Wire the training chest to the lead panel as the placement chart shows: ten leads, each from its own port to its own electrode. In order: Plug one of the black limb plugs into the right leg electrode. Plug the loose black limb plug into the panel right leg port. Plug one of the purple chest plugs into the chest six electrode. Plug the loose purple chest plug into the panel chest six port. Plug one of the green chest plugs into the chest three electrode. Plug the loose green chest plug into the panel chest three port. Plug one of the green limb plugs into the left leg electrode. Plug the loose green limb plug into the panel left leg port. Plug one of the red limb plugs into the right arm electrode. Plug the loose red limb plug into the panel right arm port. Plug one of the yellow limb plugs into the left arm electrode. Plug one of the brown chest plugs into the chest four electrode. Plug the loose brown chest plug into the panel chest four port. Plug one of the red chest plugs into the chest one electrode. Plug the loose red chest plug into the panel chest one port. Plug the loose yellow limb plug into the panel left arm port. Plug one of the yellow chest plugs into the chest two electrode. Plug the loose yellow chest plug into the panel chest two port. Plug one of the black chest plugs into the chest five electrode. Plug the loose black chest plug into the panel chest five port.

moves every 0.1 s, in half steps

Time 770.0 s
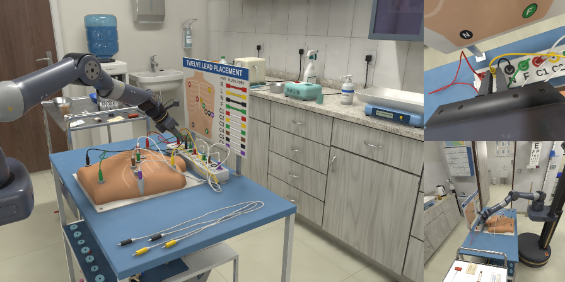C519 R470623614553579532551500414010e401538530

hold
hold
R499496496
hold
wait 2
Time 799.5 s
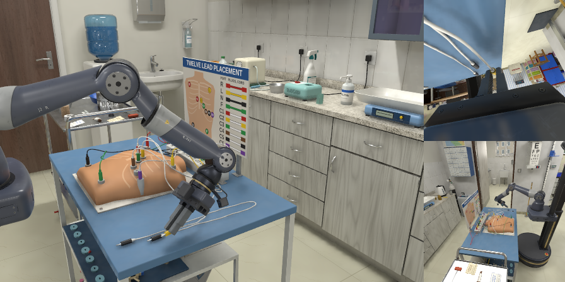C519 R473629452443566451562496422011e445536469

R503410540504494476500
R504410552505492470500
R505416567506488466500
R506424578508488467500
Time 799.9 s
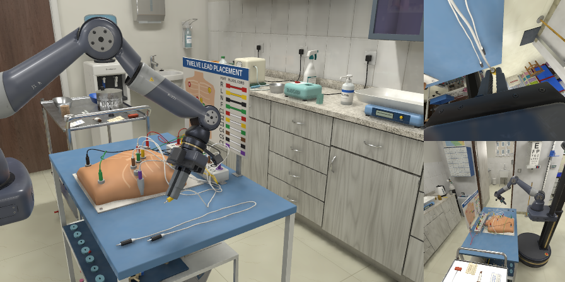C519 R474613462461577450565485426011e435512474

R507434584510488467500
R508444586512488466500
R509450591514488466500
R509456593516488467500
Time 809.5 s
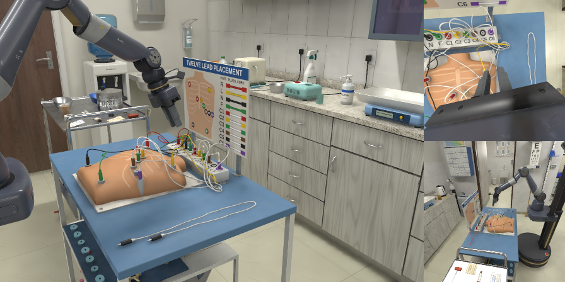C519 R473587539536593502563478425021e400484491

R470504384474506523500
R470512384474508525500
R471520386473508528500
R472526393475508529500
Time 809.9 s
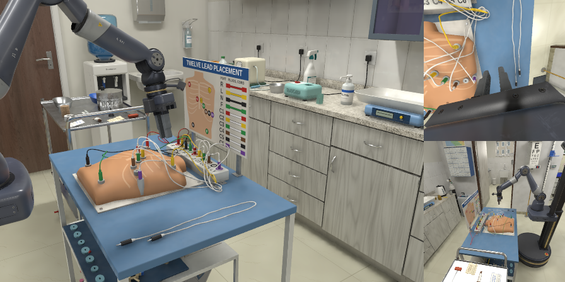C519 R465590512515597480564475427021e401481485

R473532395477510529500
R476534400479510530500
R479538407480510532500
R478540411482512533500
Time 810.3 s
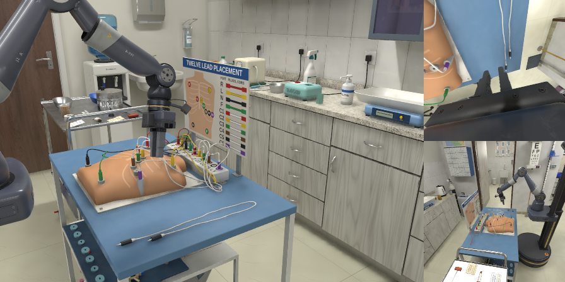C519 R460598491491593465564479426021e409485482

R478544412484514533500
R479548415488514532500
R481552417488514532500
R482554422490514533500
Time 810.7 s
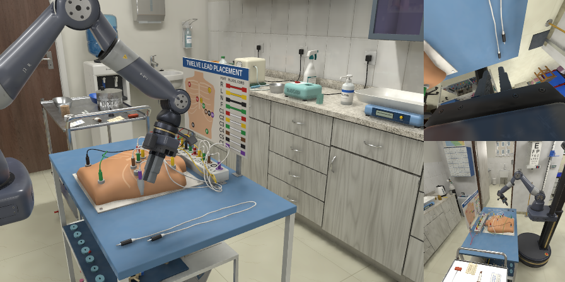C519 R456608473464584459560487421021e422495478

R481562426492514535500
R482568430494514534500
R485568443495512530500
R489562460496508524500
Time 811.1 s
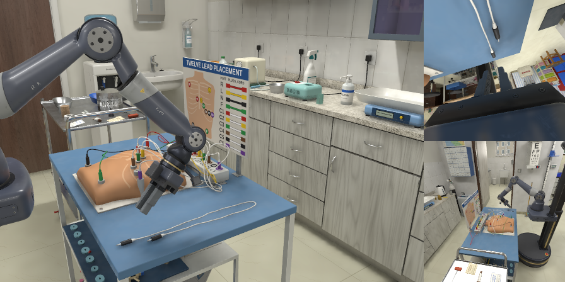C519 R453623459441571460554497416021e436512472

R491550477498504516500
R495532488
R497516495500500502500
hold
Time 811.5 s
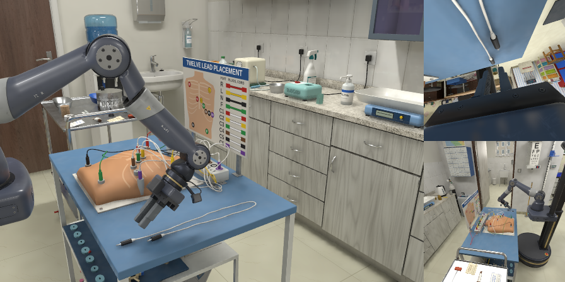C519 R452630457437567461553500415021e440522470

hold
hold
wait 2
R498500501
hold
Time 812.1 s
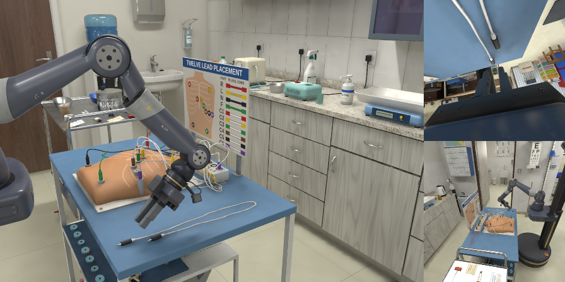C519 R452630457437567461553500415021e440522470

hold
R498498500
hold
R496500499
R483506492
R469514482499502504500
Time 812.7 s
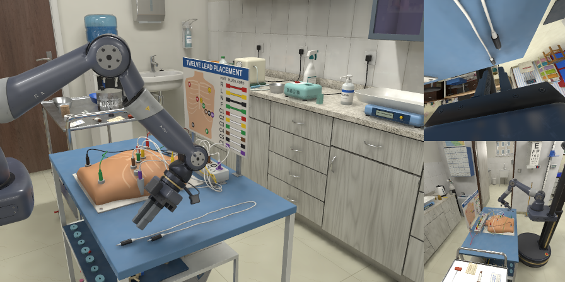C519 R451630457437567461553500415021e440522470

R460524476496502507500
R460532478494502509500
R473534485496502507500
R489526493
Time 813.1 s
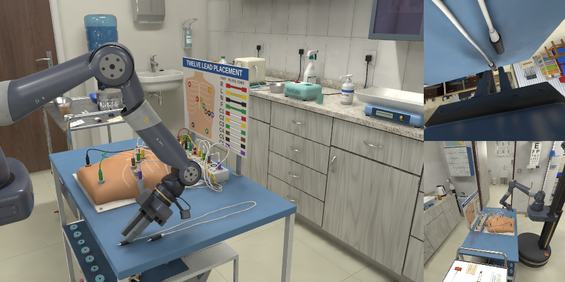C519 R443637452432562460551501414021e442527469

R497518497
R498512500
R498508500
R498506500500500500479
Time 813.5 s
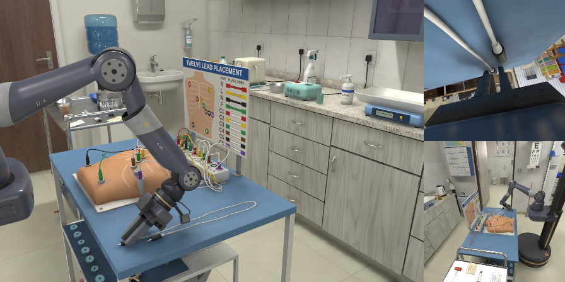C519 R443640452432561460551500414021e443530469

hold
R498502500
hold
hold
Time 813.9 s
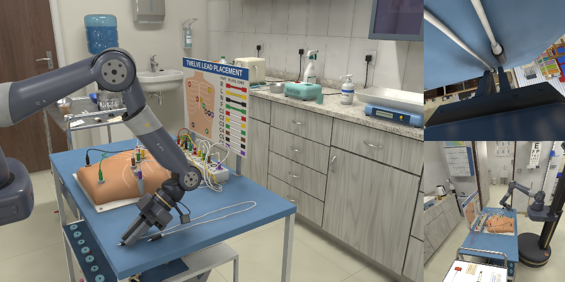C519 R443640452432561459551500414019e443530469

R498502500500500498500
hold
hold
hold
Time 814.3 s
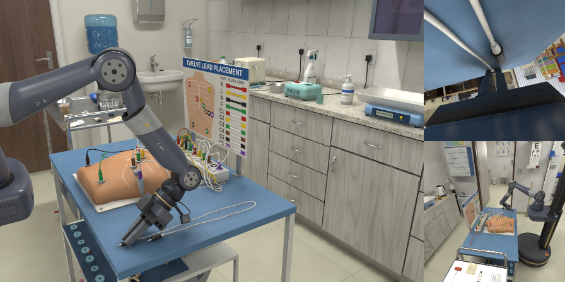C519 R443640452433561459552500414011e443530469

R497482503503500495500
R496460507507500489500
R497442514509500480500
R497434520510498474500
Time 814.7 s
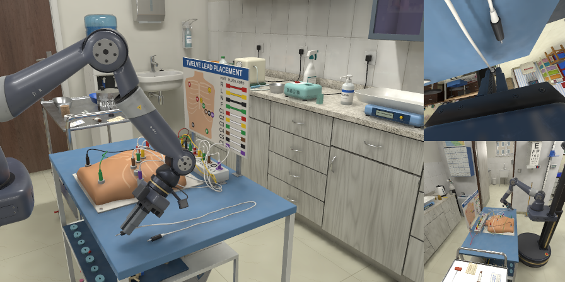C519 R443633454438568461552499414011e439518469

R495428528514496468500
R494430534516496467500
R496432536516496467500
R496438536516496467500
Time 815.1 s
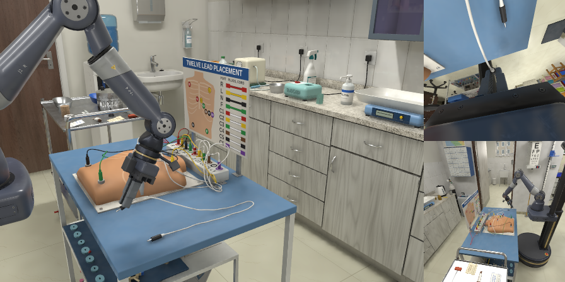C519 R442616462461587469554494416011e424495469

R495444538516494467500
R495446540516494467500
R494446542518494467500
R495450540518494467500
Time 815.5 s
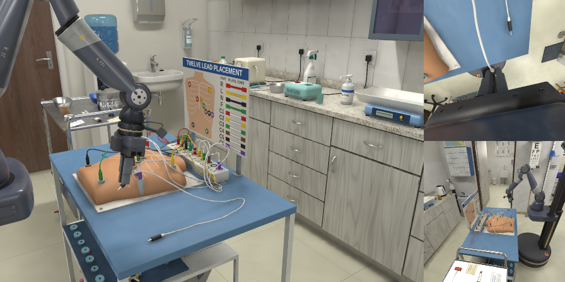C519 R441604471486597480556491418011e406479468

R494454542518494467500
R493454546520494468500
R493456548520494468500
R495458548520492470500
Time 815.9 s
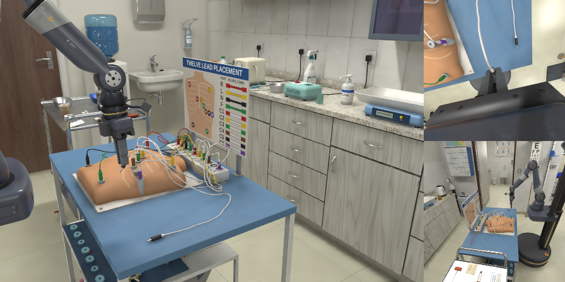C519 R440595481512599494557489419011e389469465

R496460552521492470500
R495464554523492471500
R494468560525490473500
R493470566525488473500
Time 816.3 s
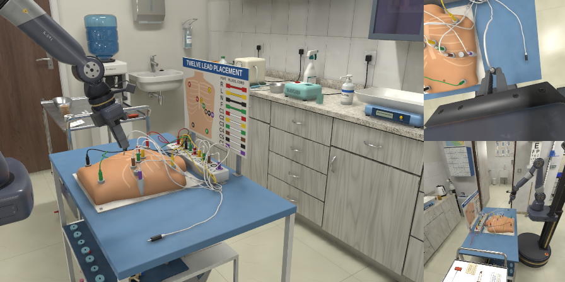C519 R439587494532594513561490421011e376465462

R494478577525488473500
R494490587526488477500
R496514596525486481500
R498540596524488485500
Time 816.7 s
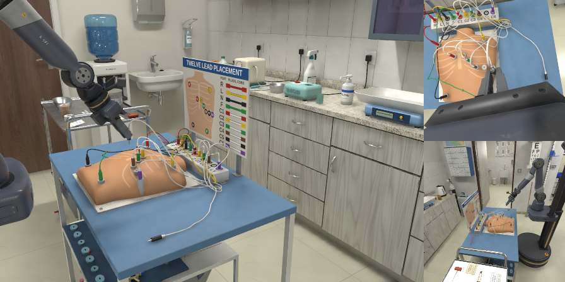C519 R438587513545583533567494426011e375466466

R499568582518492492500
R499588564513496497500
R499588539510500500500
R501580521508502502500
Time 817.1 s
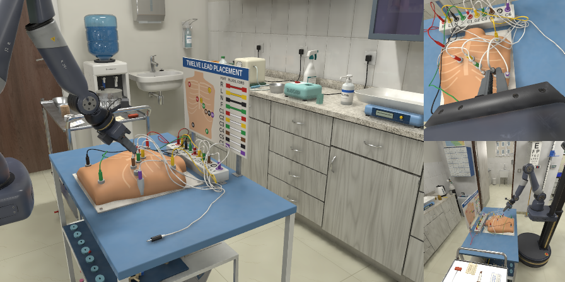C519 R438603524546579541568499427011e392476484

R502560509
R501542502500502502500
R500518498
R499504498
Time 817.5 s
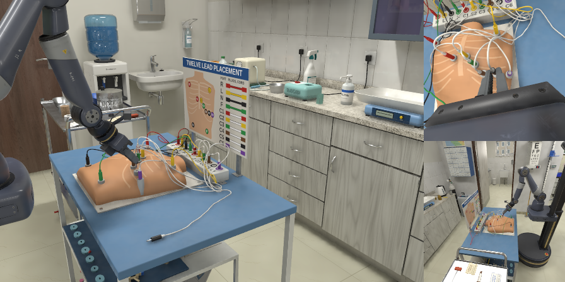C519 R438612526546579542567500426011e399483491

hold
hold
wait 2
R500500498
hold
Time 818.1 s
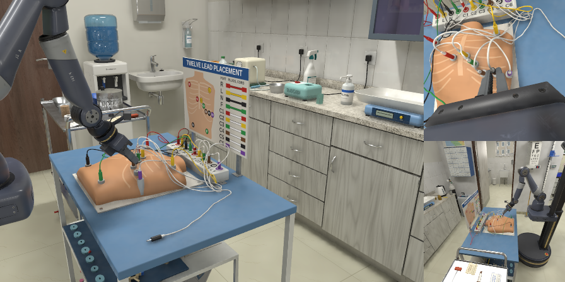C519 R438612526545579541567500426011e399483491

hold
R500498498
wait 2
R499504498
R499510498
R499512498
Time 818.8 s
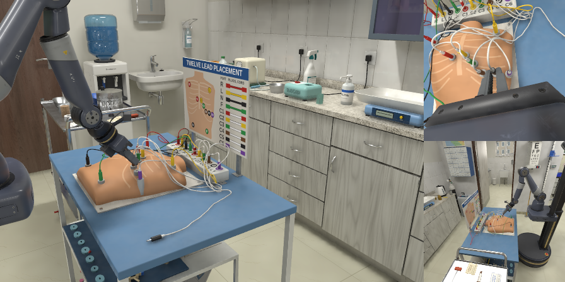C519 R438613526545579541567500426011e400484492

R500512500
R500510500
R500510500
R500508498
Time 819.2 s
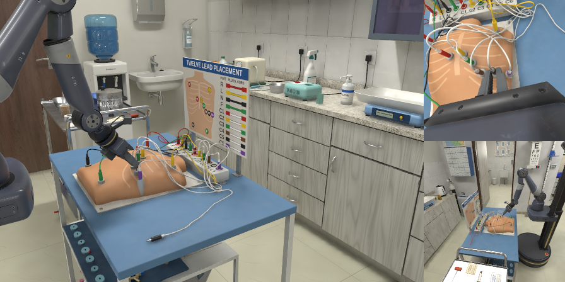C519 R438616526545579542567500426011e402486493

R500506498
hold
hold
hold
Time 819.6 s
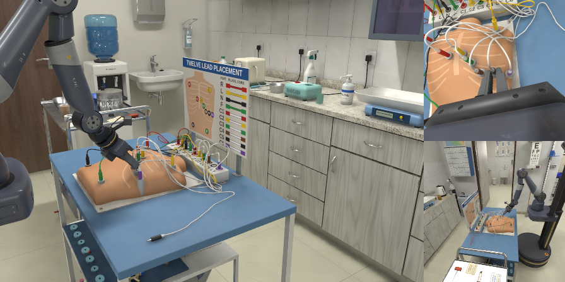C519 R438617526545579542567500426011e403487494

hold
hold
R500512498
R499522496
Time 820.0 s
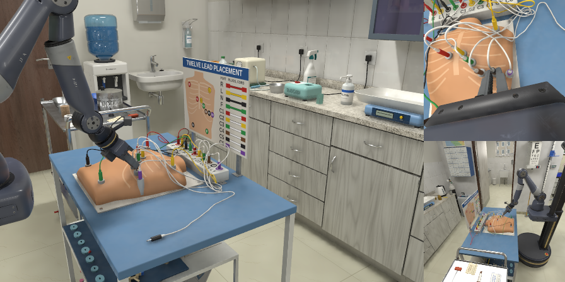C519 R438617526546579542567500426011e403488494

R499524496
R499522496
R499518496
hold
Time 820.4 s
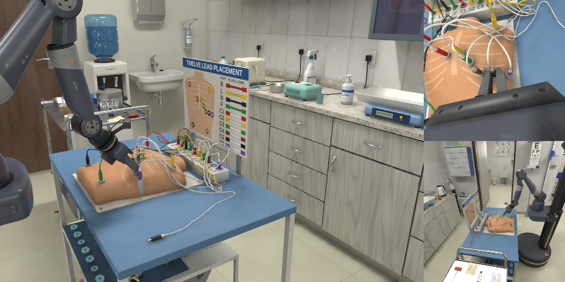C519 R438619526547577543567500426011e405490496

R499508498
R499500496
R499498496
hold
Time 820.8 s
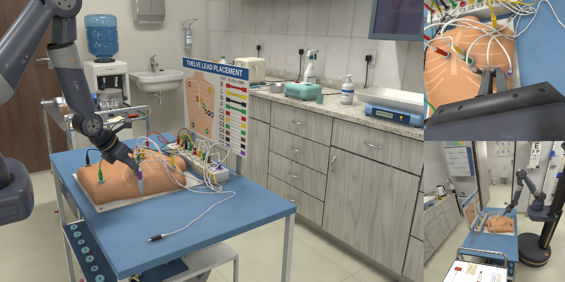C519 R438619526546578542567500426011e404489495

hold
R499498496498500500510
hold
hold
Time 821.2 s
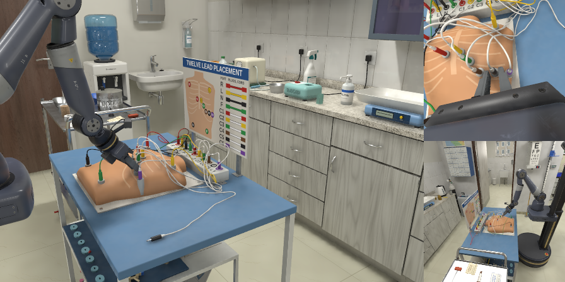C519 R438619526546579541567500426021e404489495

hold
hold
hold
R496480493500500502500
R493458486495498503500
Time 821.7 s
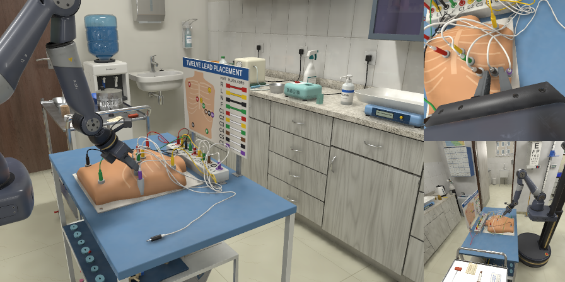C519 R438617525545579541567500426021e403487494

R493438470488496505500
R498428454482496508500
R511434437474500514500
R524448424471504520500
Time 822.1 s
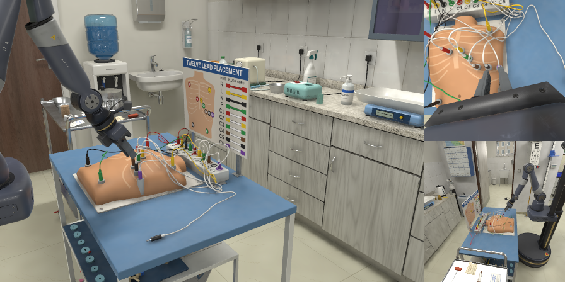C519 R438605518541585533569495428021e391474479

R533468423470504522500
R536486426470506524500
R536500435470506524500
R535510440471506526500
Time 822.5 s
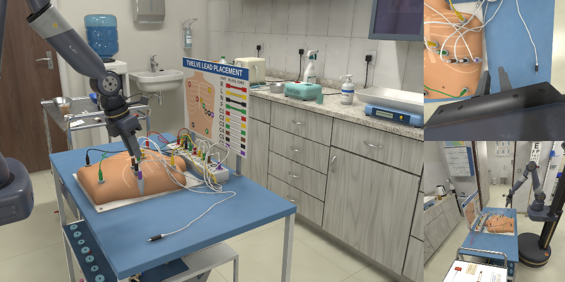C519 R445599501524597509568490427021e391472472

R534516444473506527500
R533518448473506527500
R530520450475504529500
R530524452477504529500
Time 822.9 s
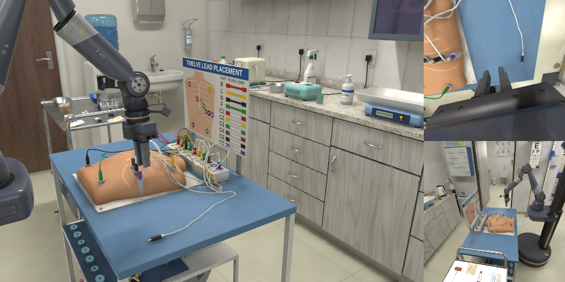C519 R453603489503599489567490426021e403478474

R530528454477504529500
R529530456477504529500
R527530457479504530500
R527532457479506530500
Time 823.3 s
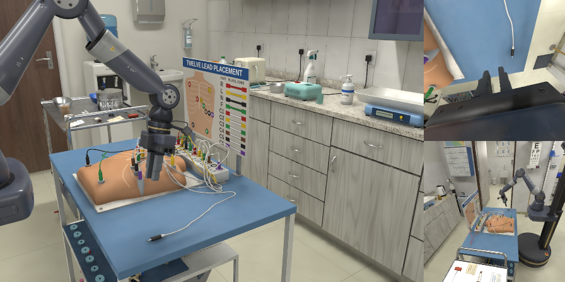C519 R459609480480594473566493426021e418491476

R527536457478506532500
R525540457480506532500
R525546457480508530500
R523546456481508528500
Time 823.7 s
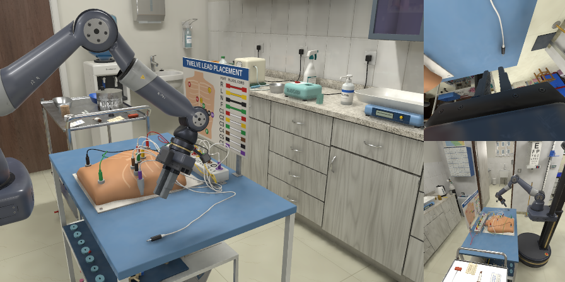C519 R465617471459583462564496423021e433511476

R519546463485508527500
R516544469488508524500
R509536480490504514500
R503528486494502507500
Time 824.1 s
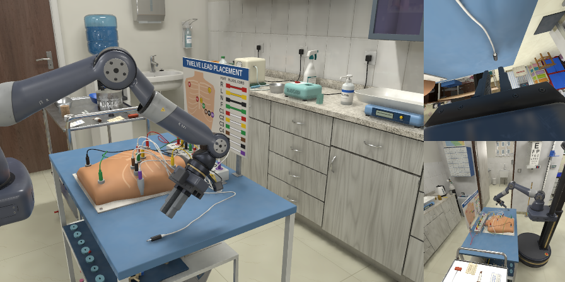C519 R469628464441568456560500420021e442531474

R499514494
R499504498500500500500
hold
hold
hold
